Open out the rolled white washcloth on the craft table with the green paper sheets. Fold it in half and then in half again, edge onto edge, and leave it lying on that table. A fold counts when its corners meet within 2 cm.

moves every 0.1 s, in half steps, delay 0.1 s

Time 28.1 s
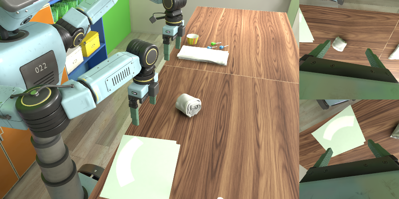C537 R492632410499600499545501589110e438587359 L521618490500600500546500589110e467558542

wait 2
L502500504500500498500
L505502510500498496500
L506504519499498494500e489500511
L510504525499498492500e483498515
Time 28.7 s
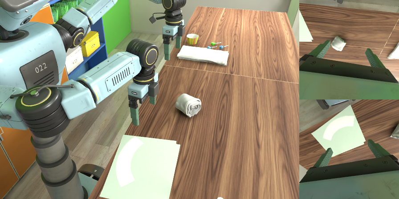C537 R492632410499600499545501589110e438587359 L521618492502600500545500589110e467558543

L512504529499498490500e480502518
L513508535499496488500e478506524
L515510539497496488500e476510528
L515514539495498486500e474512528
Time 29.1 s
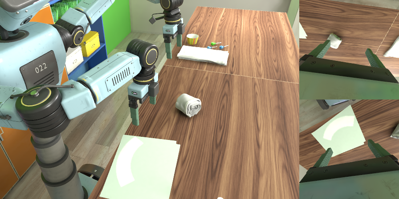C537 R492632410499600499545501589110e438587359 L524620499510599498543497590110e463559547

L513518539495500486500e471516530
L511520537495500484500e471520532
L511524533495500484500e473524530
L512530527493502483500e476530528
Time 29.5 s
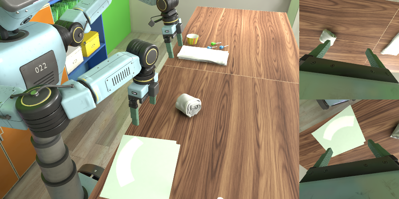C537 R492632410499600499545501589110e438587359 L527623507522597495542496591110e456562554

L510532519493506483500e476534528
L509532509493508483500e480536524
L508534499491510485500e484540523
L505536486489512485500e488542519
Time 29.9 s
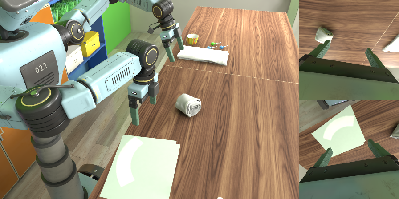C537 R492632410499600499545501589110e438587359 L529631511533594488545496589110e451569560

L506534476489514483500e491542515
L505532466491516483500e495540512
L503526460491516485500e501542508
L502522454491518485500e504536504
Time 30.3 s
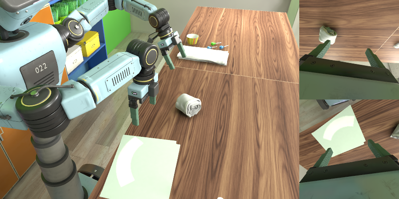C537 R492632410499600499545501589110e438587359 L530638505542588477554496584110e449579563

L500518448491520485500e506532503
L498516448491518485500e508532501
L498508448491518485500e508524499
L494508449493518489500e510520497
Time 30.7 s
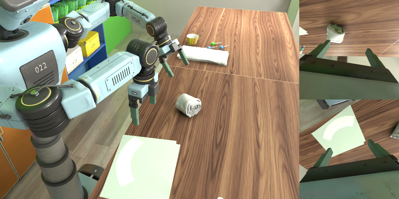C537 R492632410499600499545501589110e438587359 L530641494548580465565495576110e451586564

L494504453495516490500e510518499
L495502459495514490500e510516497
L495500467495510492500
L496500474497508494500
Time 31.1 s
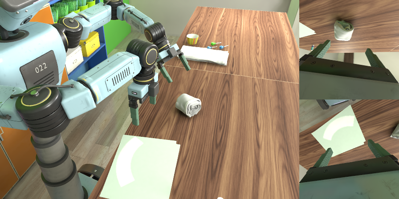C537 R492632410499600499545501589110e438587359 L530642485550575456573492568110e453590563

L498500482498506496500
L499500490498504498500
hold
hold
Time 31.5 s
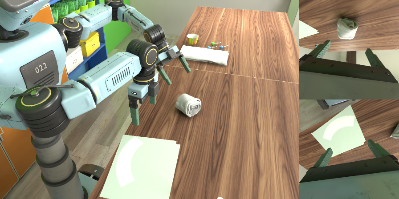C537 R492632410499600499545501589110e438587359 L529642481550573453575491566110e454591563

R500500500500502500460 L500502500500500502460
R494502496500508500460 L502508498500500502460
R489504493500518500460 L506518495500500500460
R483506489502526500460 L511526489500500500460
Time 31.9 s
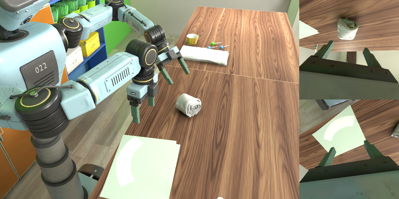C537 R491633409499600499549501587082e438587358 L529643481549573453575492566086e454591562

R479508486502530500460 L511528487500500500460
R479508484500532500470 L513530487500500500472
R479508486500532502500 L513530487
R479508486502532502500 L511530489
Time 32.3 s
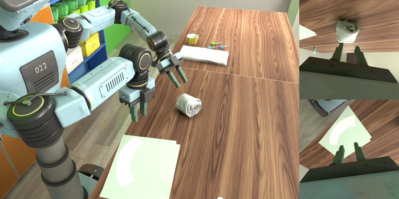C537 R487634406500600500568500574030e436588353 L532650478549573453575492566036e458594560

R479508486502532500500 L511530489
R483506489500526500500 L511524489
R487504491500520500500 L509520491
R492502497
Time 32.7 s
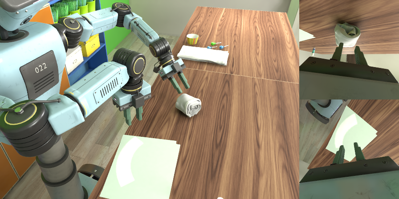C537 R483636403500600501582500558030e434589348 L535655476549573453575492566036e462597558

hold
R500500500500500502500
hold
R500500500500500500500
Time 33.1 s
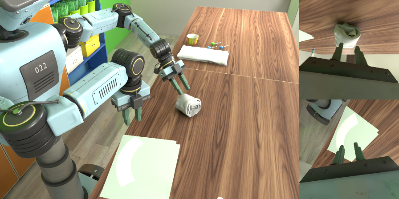C537 R483636403499600501583500555030e433590347 L535656475549573453575492566036e463598557

hold
hold
L509510493
L517522487
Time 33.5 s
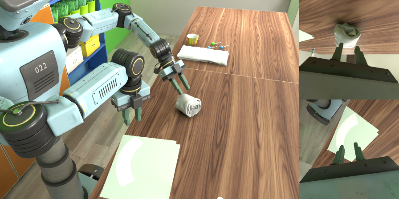C537 R483636403499600501583500555030e433590347 L535656475550573453575492566036e462598557

L521528484500498500500
L521526484
L517522485e520512482
L515520487e517508483
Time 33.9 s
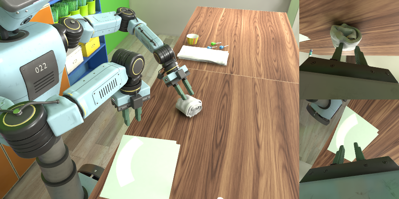C537 R483636403499600501583500555030e433590347 L540662472550573453574492566036e467602554

R500502500 L513518487e515508485
L511518491
L506510495
hold
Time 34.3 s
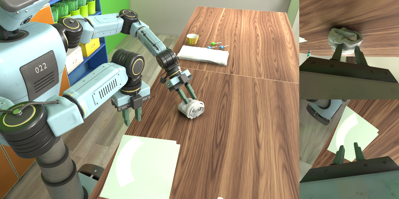C537 R483636403499600501583500555030e433590347 L543666470550573453574492566036e470604551

hold
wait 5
L502502500500500500490
L502502500500500500490
L500500500502500500490
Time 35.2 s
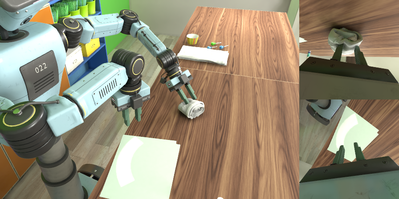C537 R483636403499600501583500555030e433590347 L543666470550573453574492566028e470604550

L500500500502500500490
L500500498500500500490
L500502500500500500491
L500502500500500500491
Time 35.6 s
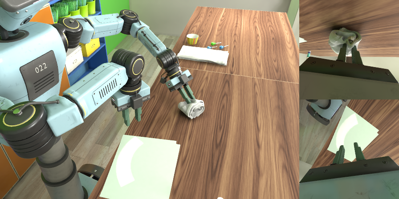C537 R483636403499600501583500555030e433590347 L543666470550573453574491566013e470604550

L500502500500500500493
L500500500500500500494
L500500500500500500494
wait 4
R496502498502510500500 L496488498504506494500
R492502495502522500500 L490472495507514489500
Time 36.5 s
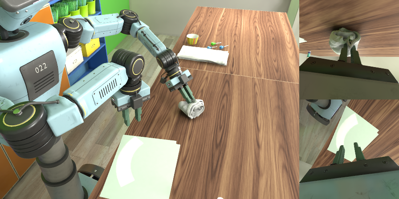C537 R483636403499600501583500555030e433590347 L543666470550573453574491566012e470604550

R489504493502528500500 L485458493511520483500
R488506495502532502500 L483452492512522479500
R486506495504534502500 L481452488512524477500
R487504493504534500500 L481456486512528479500
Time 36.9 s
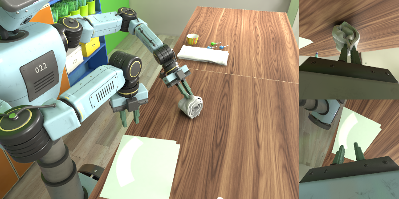C537 R480637402499600503593500538030e432591344 L539658468552571452580477555011e468601553

R487504493502532500500 L482462480511530483500
R489506493502532500500 L480468474509532485500
R488506495504530500500 L479476468507534489500
R491504493504526500500 L479482464505534492500
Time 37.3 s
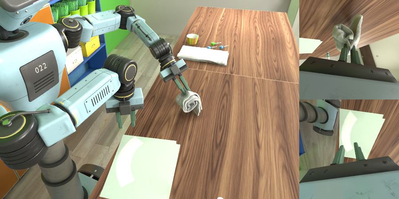C537 R478638401500600505599500516030e430592340 L536650465552568448585463537011e467599554

R491504493502524500500 L477488460504536496500
R490504495502524500500 L479494458504536498500
R490504497504522500500 L480498456504536500500
R492504495504522500500 L478500456504536500500
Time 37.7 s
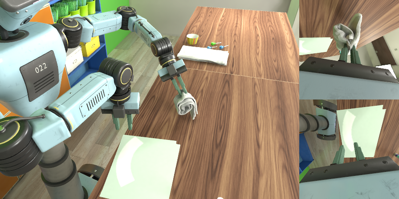C537 R476639399501600507600499496030e427593337 L531646457540567438590458513011e469600552

R490504495504524500500 L478502456502538500500
R490504495504526500500 L476504458502536502500
R488504495504530498500 L471510463502534504500
R488504495504534498500 L466518471501530506500
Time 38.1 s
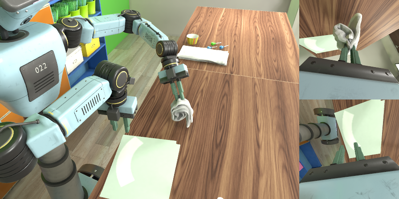C537 R473640398503599510597500476030e425594334 L526647446520569430590459485010e475603546

R488506495504534498500 L465526483501520508500
R488506497504534498500 L466530493503514510500
R488506497506536497500 L468534503503508512500
R488506497506534497500 L467536509501504514500
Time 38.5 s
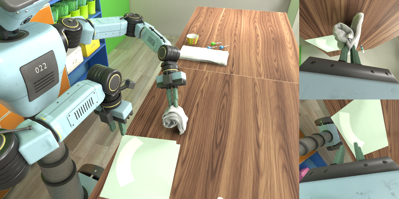C537 R471641397507599511587499451030e422595331 L519652442504570429588464470010e477605543

R488506497504534496500 L465534511501502514500
R490504501504534496500 L465530513503502512500
R490506501504534494500 L463526513505502512500
R492506501504532494500 L461522511505502514500e495492508
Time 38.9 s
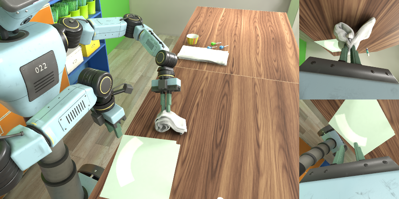C537 R469642397513598513571499430030e419597328 L511659444496571430591473468010e475607545

R492506501504532494500 L461516511505500514500e493494509
R492504501504532494500 L461512513503500512500e491494511
R492504503504532494500 L461512515505500512500e489498513
R494506503504532494500 L461510513505502512500e491496511
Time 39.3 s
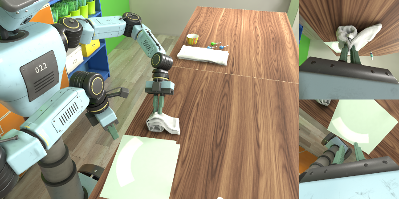C537 R467643397521597512552499415030e417598326 L503663446489572432593483467010e474606547

R496506504502528496500 L465510511503500510500
R496504504502522496500 L473508510503500508500
L483506507
L494502501
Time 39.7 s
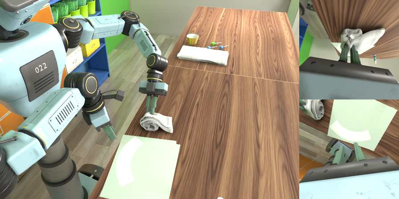C537 R466644398527596509533500406030e417599326 L496665449484573433594491467010e472605549

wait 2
L500500500
hold
R500500500500502500500 L500500500500500500520
L502496504
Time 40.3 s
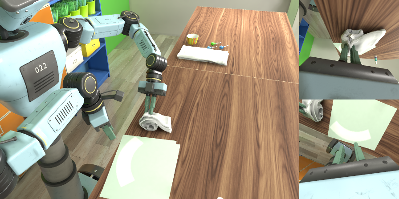C537 R465644398527596509532500405030e417599326 L495665449483573434594492467010e472605549

L503492506
R500500500500502500500 L505490506502504498500
R500500500500504500500 L506490504506508497500
R500500500500506498500 L508488503508510495500
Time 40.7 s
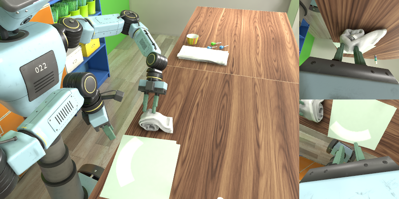C537 R465644398528596509531500405030e417599326 L495664450483573434593491466030e471604549

R500500500500508498500 L510484503509512493500
R498500500500510498500 L512478505511518487500
R500500500500514496500 L514476505515524485500
R500502500500516496500 L516474505517526483500
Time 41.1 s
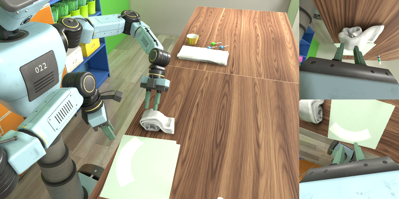C537 R465644398529595507525500403030e417599326 L497660451481579442589488456030e473604547

R500502500500516496500 L518476504517526483500
R500500500500514496500 L518480500517526483500
R500500498500514496500 L516484497515528483500
R500500498500514496500 L515490493513530485500
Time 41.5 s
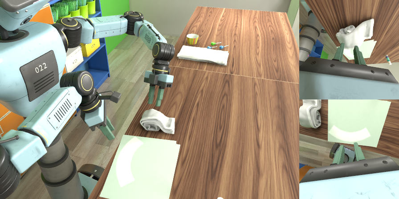C537 R465644398533594504513500401030e418600327 L501655452481588457576485437030e478603542

R500500500500512496500 L517494491513528485500
R500500502500510498500 L517496491511528483500
R500500500500510498500 L515498489511530483500
R500500500500510496500 L513502487511532485500
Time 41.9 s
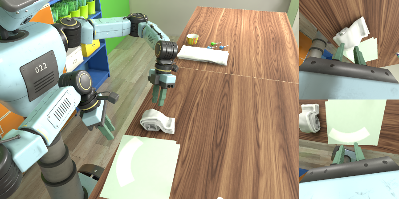C537 R465644398536593501504500400030e418600327 L504653450484594469558484420030e483602535

R500500500500510496500 L515504485509532485500
R500500500500510498500 L515506485509530485500
R500500500500508498500 L515506485509530485500
R500500500498508498500 L515506483507530485500
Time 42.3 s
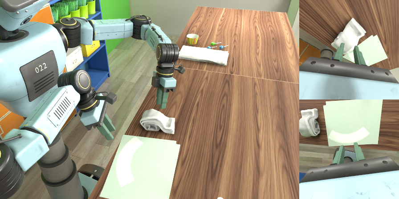C537 R465644398538593499496500400030e419601328 L508654447489597480536485408030e488603528

R500500500498508498500 L515508483507532485500
R500500500500508498500 L513508485507532485500
R500500500500508498500 L513508483507532485500e510496475
R500500500500508498500 L515510483507530485500e510492475
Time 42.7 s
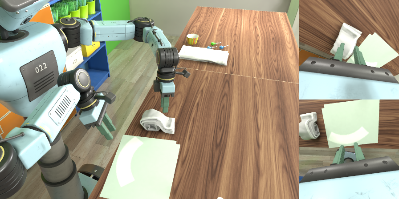C537 R465644398539592496490500400030e420601329 L511656444497599488511488401030e490603521

R500500500500508498500 L515510483507530485500
R500500500500508498500 L515508483509532485500
R500500500500510498500 L516508481507532485500
R500500500500508498500 L513508485507526487500
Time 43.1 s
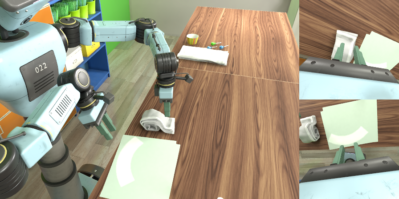C537 R465644398540591493484500401030e421601330 L514658440506600494486495401030e493602515

R500500500498506498500 L509506489505520490500
L507502493503512494500
hold
R500500500
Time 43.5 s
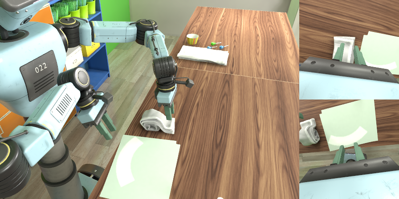C537 R465644398541591491479500402030e422601331 L517659438512599496471500404030e494602512

hold
L498504500
L500516498494498501500
L504532496488498505500
L506542495484498505500
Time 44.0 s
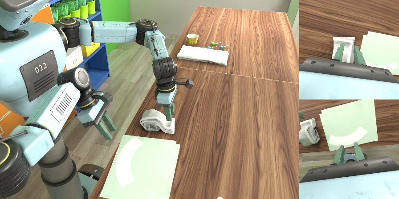C537 R465644398541591491479500402030e422601331 L517660437513599494471498404030e493603513

L504544494484498505500
L504536496490498503500
L502528496494500501500
L500524496
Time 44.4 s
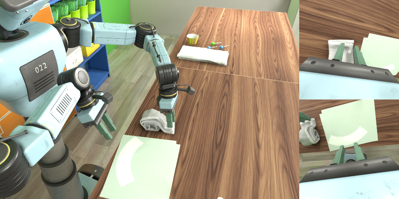C537 R465644398541591491479500402030e422601331 L518669436509598484473487405030e492608516

L500522500
L500512500
hold
hold
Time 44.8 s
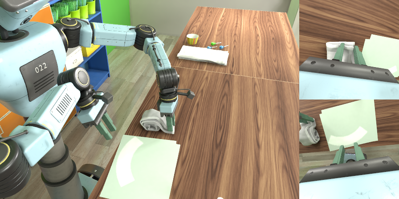C537 R465644398541591491479500402030e422601331 L518673436509598483472486405030e491610516

L500500500500500500470
hold
hold
hold
hold
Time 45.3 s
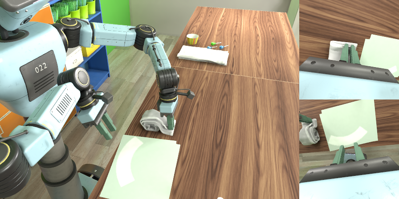C537 R465644398541591491479500402030e422601331 L518673436509598483472486405003e491610516

hold
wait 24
R513504509 L501490508496500498500
R527508518 L503478516491500493500
R536510527 L504470522487500491500
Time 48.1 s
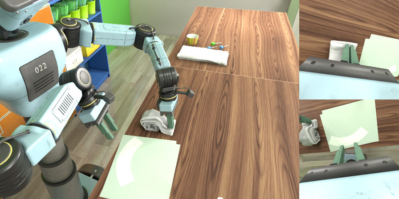C537 R467645399541591491479500402030e422601332 L518672437511598481472485405003e491609517

R541512532 L502468526487500491500
R543512532500498498500 L502470526487500493500
R543512532500496496500 L502472526485500493500
R545514532501492494500 L502476526482502496500
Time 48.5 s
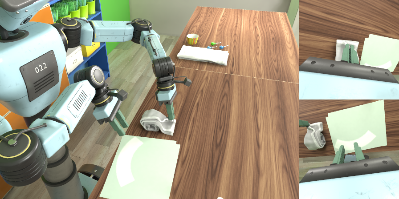C537 R476647406542590491480500402030e428603339 L519665442517594471471477407003e487607527

R549514534501488492500 L500482528482502498500
R553514537501482490500 L500490528482500502500
R555516539499478486500 L499496530480500504500
R557516539499476484500 L497500532477500506500
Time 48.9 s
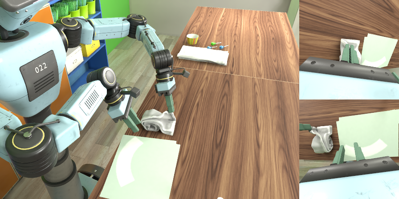C537 R487651414548588496491501400030e432604345 L519662449518589459471465411003e481605538

R557516541501474484500 L497500532477500508500
R557516541501474486500 L499502530479500508500
R557516541499476486500e512506527 L500502528481500508500
R557516541499480486500e513504531 L498502526483500507500
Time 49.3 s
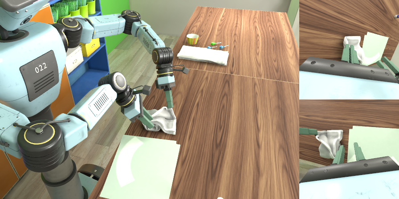C537 R499654423557582506510501400030e434607351 L518662455514582445473449418003e474603547

R557514539501484490500 L498502524484500505500
R557516539501490494500 L498502520486502505500
R557516541500494496500 L498502518490500503500
R557516541 L499502516494500503500
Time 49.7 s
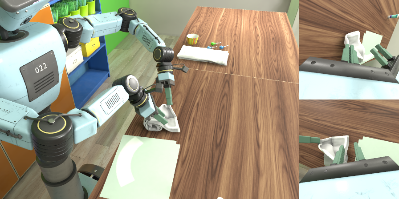C537 R512658432561578512520500402030e437608360 L518662460511576436475439425003e469602552

R553514539502500498500 L499502514494500503500
R543512532 L499502512494500501500
R532508523 L499500508
R517504511 L498500504
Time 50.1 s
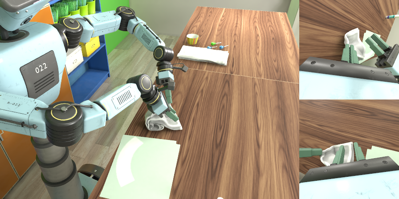C537 R522661440561578513521500402030e440610374 L518662463510573433476436427002e466601554

hold
R500500500
hold
R500502500
R504514502498498496500
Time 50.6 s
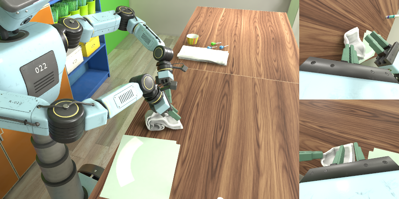C537 R523661441561578513521500402030e441611377 L517662463510573433476436427002e466601555

R509528507495496494500
R511536511495496494500
R509538511497496494500
R508532505497496494500
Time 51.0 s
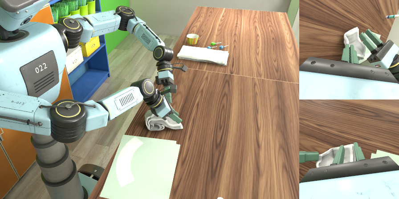C537 R525668443564576513523497403030e440613380 L517662463510573433476436427002e466601555

R504526502
R502522502
R502520500
hold
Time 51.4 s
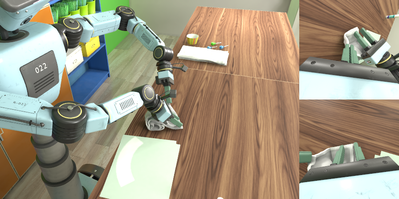C537 R526673443566574513524495403030e439617383 L517662463510573433476436427002e466601555

R500504498
hold
hold
R500500500500500500470
hold
